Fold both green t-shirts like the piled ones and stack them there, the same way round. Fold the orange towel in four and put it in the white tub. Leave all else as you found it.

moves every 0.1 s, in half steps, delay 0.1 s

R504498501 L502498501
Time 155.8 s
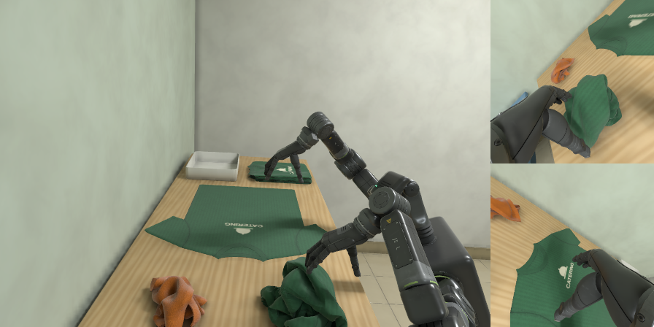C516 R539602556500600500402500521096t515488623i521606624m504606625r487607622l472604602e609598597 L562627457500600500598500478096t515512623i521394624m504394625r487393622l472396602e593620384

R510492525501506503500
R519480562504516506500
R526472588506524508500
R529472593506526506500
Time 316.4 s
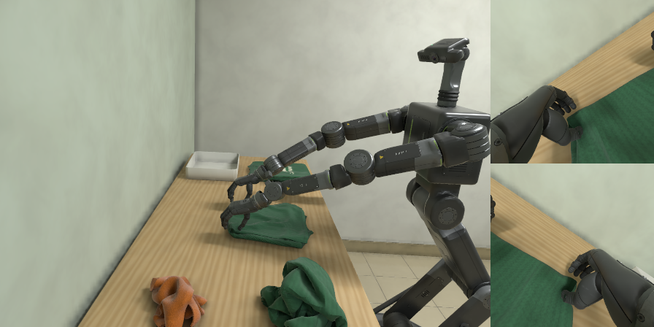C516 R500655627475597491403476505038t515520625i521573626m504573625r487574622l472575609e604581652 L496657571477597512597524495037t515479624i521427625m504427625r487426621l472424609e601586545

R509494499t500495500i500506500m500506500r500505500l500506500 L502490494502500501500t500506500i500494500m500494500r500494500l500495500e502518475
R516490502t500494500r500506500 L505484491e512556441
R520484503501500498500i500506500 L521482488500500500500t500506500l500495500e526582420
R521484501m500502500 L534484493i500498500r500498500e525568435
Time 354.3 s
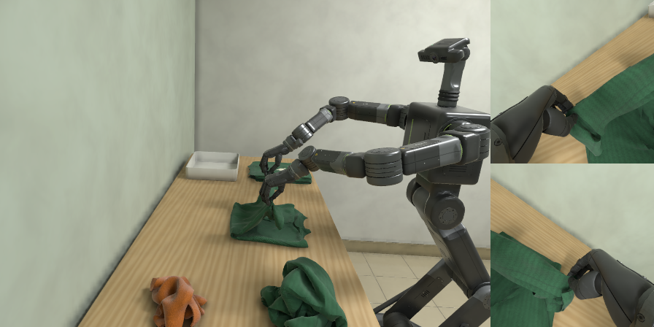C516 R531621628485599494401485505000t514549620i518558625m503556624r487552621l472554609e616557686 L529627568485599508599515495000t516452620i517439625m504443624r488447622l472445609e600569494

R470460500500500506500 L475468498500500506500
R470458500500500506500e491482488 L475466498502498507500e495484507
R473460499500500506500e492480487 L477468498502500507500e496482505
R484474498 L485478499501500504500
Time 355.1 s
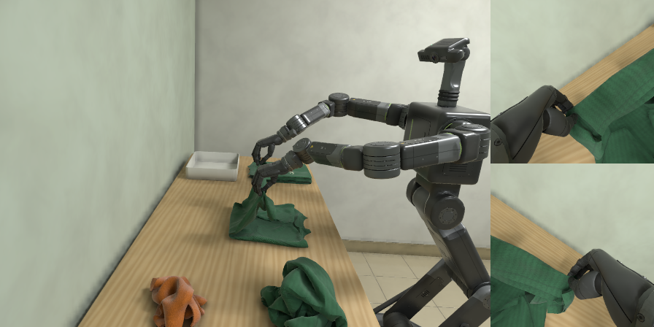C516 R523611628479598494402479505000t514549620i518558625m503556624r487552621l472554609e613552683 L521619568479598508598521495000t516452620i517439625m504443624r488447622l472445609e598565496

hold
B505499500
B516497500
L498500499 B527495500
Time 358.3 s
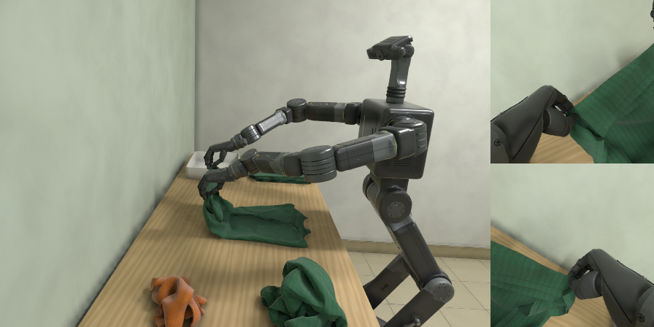C516 R469621633466594494406466505000t514549620i518558625m503556624r487552621l472554609e566561686 L471628572466594508594534495000t516452620i517439625m504443624r488447622l472445609e557572505

R468534489501500515500 L475532487501500515500
R471538492501500515500e490540467 L475534491502500513500
R476546496502500513500 L477540498500500513500
R478546501500500511500 L478542501500500511500e502532530
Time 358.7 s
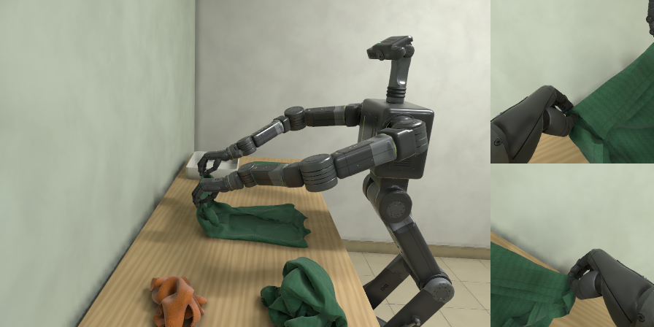C516 R461628631456590495410456504000t514549620i518558625m503556624r487552621l472554609e564570680 L465636570457590509590544496000t516452620i517439625m504443624r488447622l472445609e558580507

R480548503500500511500 L478540503500500511500e501530534
R478544501500500511500 L477538500500500511500
R479548499500500511500t506525485 L478540501500500511500
R478546501500500511500 L478540501500500511500
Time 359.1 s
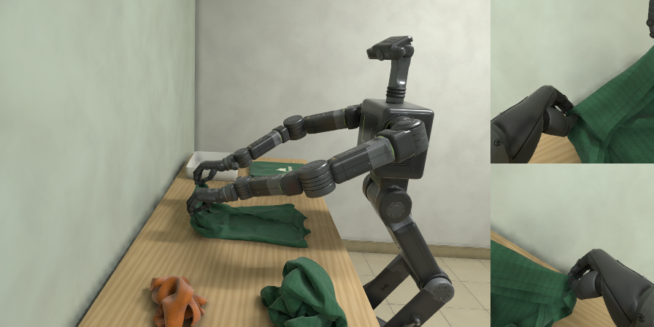C516 R456639631450586495413450504000t514548620i518558625m503556624r487552621l472554609e564579673 L459645571451586509587550496000t516452620i517439625m504443624r488447622l472445609e559587514

R480546502500500511500 L478540501500500511500
R478544501500500511500 L477540500500500511500
R480544502501500509500 L479538499501500509500
R491528501 L489524500
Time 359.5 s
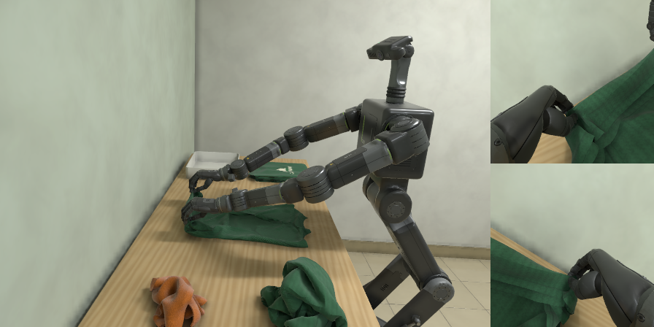C516 R451649631444583496417444504000t514548620i518558625m503556624r487552621l472554609e564590663 L453654571445583510583556495000t516452620i517439625m504443624r488447622l472445609e561595524

R500510500
hold
R504496499499500502500 L504494499499498502500
hold
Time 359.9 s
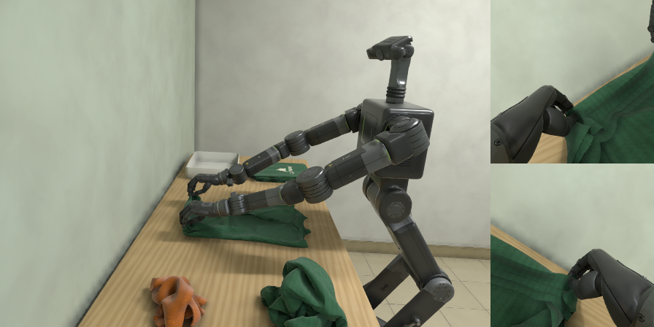C516 R450652631443582496418443504000t514548620i518558625m503556624r487552621l472554609e565594656 L452656571444582510582557496000t516452620i517439625m504443624r488447622l472445609e561597529

hold
L503498499
hold
hold
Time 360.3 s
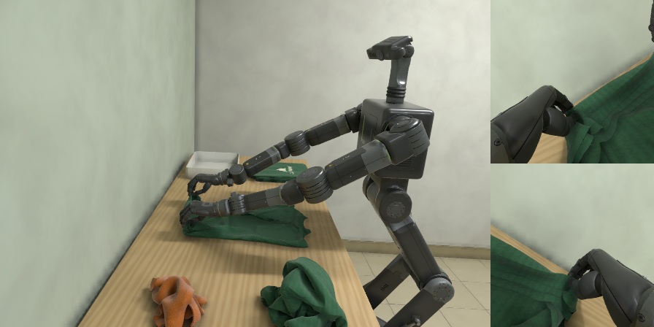C516 R450652631443582496418443504000t514548620i518558625m503556624r487552621l472554609e565594656 L452656571443582509582557496000t516452620i517439625m504443624r488447622l472445609e561597529

hold
hold
R504492501 L503496499
hold
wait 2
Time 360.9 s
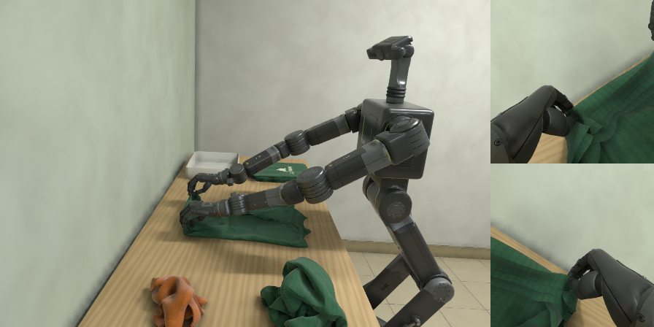C516 R450651631443582496418443504000t514548620i518558625m503556624r487552621l472554609e565594657 L452656571443582509582557496000t516452620i517439625m504443624r488447622l472445609e561597529

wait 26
R503498499t505518491i502483494m501493498r500501500l500501500 L500496500t502483491i502518493m501506497r500498500l500498500
Rt503500500i502494498m501500500r500506500l500506500 Lt500499500i503508498m501500500r500495500l500495500
R503498499t501488504i502500500m501503501r500507500l501506500 L500496500t499513504i503501500m500497501r500492500l500493500
R500498500t500480504i500507500m501510501r501508500l500510500 Lt498520504i503496500m500492501r500492499l501492500
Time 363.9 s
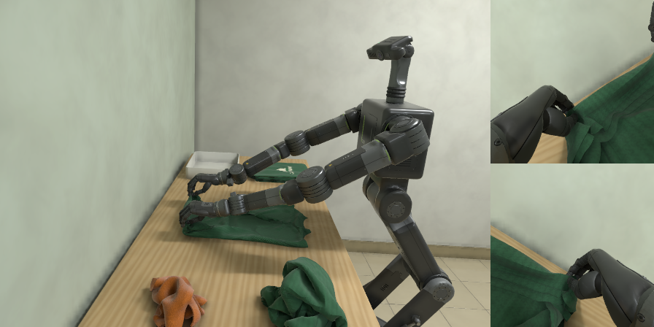C516 R450652631442582496418443504000t515547621i521559626m503556625r487555621l472557609e565594656 L452656571443582509582557496000t517453621i519439626m504442624r488444622l472442609e561597530

Rt501484504i500502500m501504501r500503500l500503500 L500496500t497517504i502499500m500495501r500496500l500496500
R503498499t500487501i500507500m500506500r500507500l500507500 Lt499514501i501493500m500493500r500493500l500493500
R502498501t500497500i500501500m500500499r500503500l500502500 Lt500503500i500498500m500498500r500497500l500497500
R502498501t500495500i500506500m500506500r500508500l500508500 L502496501t500505500i499493500m500494500r500492500l500492500
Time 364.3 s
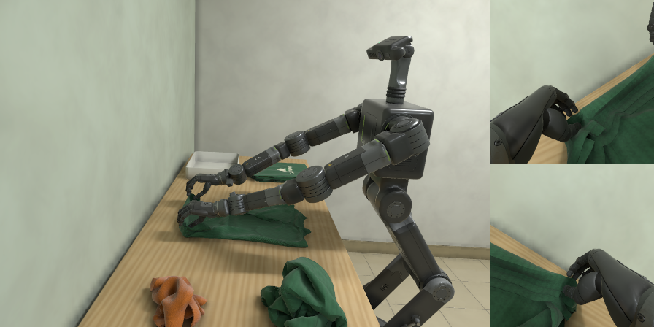C516 R449652631443582496418443504020t515529625i521563625m504563626r487563621l472565610e565594655 L452656571443582509582557496022t515473625i522436625m504435625r488436622l472434609e561597531

R502494501t500499500i500502500m500502500r500503500l500502500 L500494500t500501500i500498500m500498500r500497500l500497500
R504478501t500494500i500507500m500507500r500507500l500507500 L503478497t500506500i500493500m500493500r500493500l500492500
R507460505t500499500i500501500m500501500r500501500l500501500 L505462493t500502500i500499500m500498500r500499500l500498500
R510452508t500494500i500506500m500506500r500506500l500507500e495468551 L505452491t500507500i500493500m500493500r500494500l500494500
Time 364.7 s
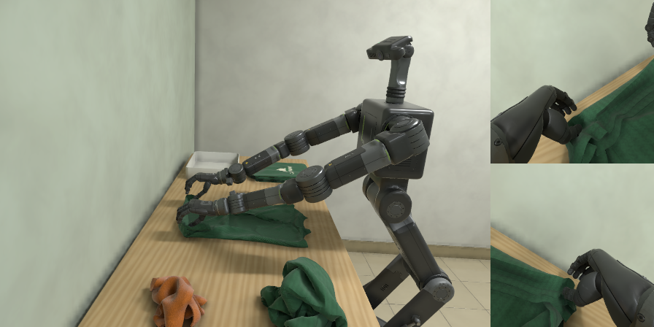C516 R449650632442582496418443504028t515525625i521569625m504568625r487569621l472571610e565593655 L451654571443582509582557496031t515476624i521430625m504430625r488429622l472427609e561597530

R511450506t500498500i500501500m500502500r500502500l500502500 L506452494t500502500i500498500m500498500r500498500l500499500
R508452507t500493500i500507500m500507500r500507500l500507500 L508456494t500507500i500493500m500493500r500493500l500493500e491472465
R512454508501500498500t500492500i500508500m500508500r500508500l500508500 L510456491501502498500t500506500i500494500m500494500r500494500l500494500e492468463
R531458519501500492500 L526458473501500492500e498464440
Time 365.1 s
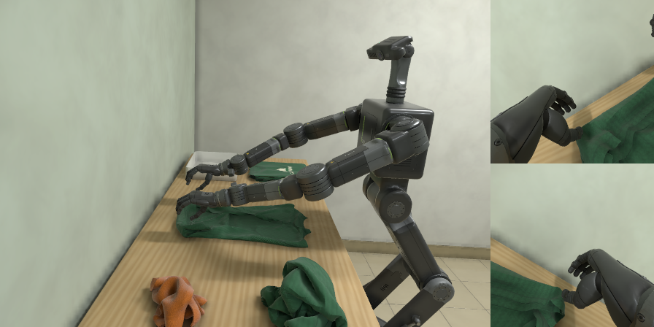C516 R450641633442582496418443504038t515520625i521573625m504574625r487574622l472576610e564587666 L452645569443582509582557496042t515481624i521425625m504424625r488424622l472422609e559592521

R556462532499500485500 L545458456499500485500r500497500e503456418
R570470542498500482500 L556462450498500482500e509452414
R572470542498500480500 L558464450500500481500e513450422
R570472542498500480500 L558464450501500479500
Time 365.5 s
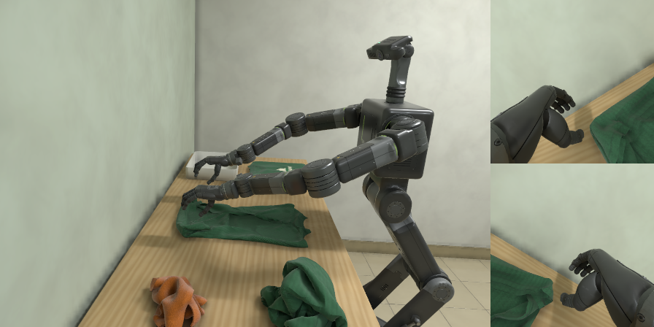C516 R462634640451587495413451505049t515515625i521579625m504579625r487580621l472582610e567577682 L461637561451587509587549496049t515485624i521421625m504420625r487420622l472419609e560583505

R568472541498500480500 L556464450499500478500
R570472542499500478500 L556466450498502480500
R570470542499500478500 L556464450498502480500
R569470539498498480500e538448549 L556464450498500480500
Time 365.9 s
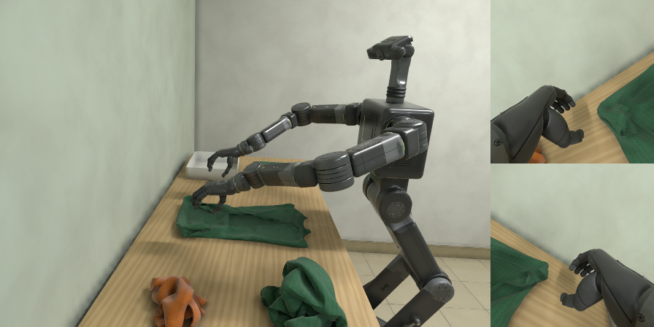C516 R477628649464593495407464505049t515515625i521579625m504579625r487580621l472582610e574567696 L474630550464593509593536495050t515485624i521421625m504420625r487420622l472419609e565573490

R570472542500498481500e541450546 L556464450498502480500e531450449
R570478537503490484500e546460544 L561476453497510484500e537454447
R569486533505482487500e549466542 L565484459494518487500
R569492533505478487500 L568492462494522487500
